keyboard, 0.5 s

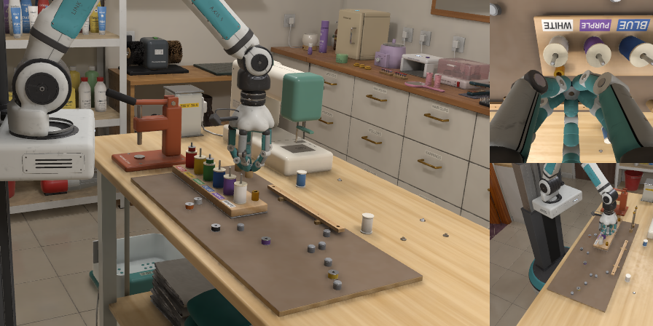R 38 488 1514, 1 100 0, 43 0 91, 14, tips 0 -15 146, 15 -4 147, 9 12 146, -9 12 147, -15 -5 146. Camera 1410, 2 31 95, 100 -5 0

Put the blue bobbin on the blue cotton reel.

> a67 r14 w58 x14
